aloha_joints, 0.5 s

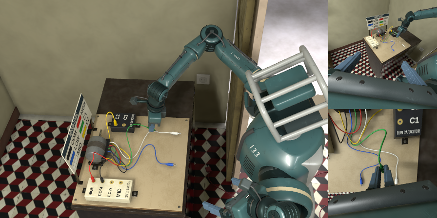R joints 115 43 -118 104 97 -68 -131, 495 -196 106, 19 3 -98, 15 -99 0, 10. L joints 38 75 47 143 -52 95 27, 225 239 373, 67 -53 -52, -67 -74 -11, 110. Torso joints 447. Base. Camera 278 816 1398, 10 -65 -75, -99 -10 -5
[0.664, 1.307, 0.816, 2.501, -0.912, 1.658, 0.470, 1.00, 2.005, 0.754, -2.067, 1.815, 1.690, -1.186, -2.293, 0.09, 0.447, 0.000, 0.000, 0.000]

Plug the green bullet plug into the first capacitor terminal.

[0.665, 1.307, 0.816, 2.501, -0.911, 1.658, 0.471, 1.00, 1.989, 0.922, -2.120, 1.855, 1.329, -0.884, -2.271, 0.00, 0.447, 0.000, 0.000, 0.000]
